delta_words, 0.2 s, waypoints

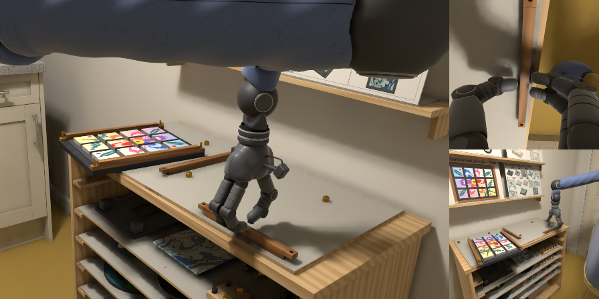R 70 461 869, -1 100 0, -73 -1 -69, 21, tips 0 -23 158, 15 21 160, -15 21 160. Base. Camera 493, 2 33 94, 100 -7 0

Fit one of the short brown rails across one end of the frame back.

R down 5 tipaway 0 open 1t500500500i500500500m500500500 B500500500
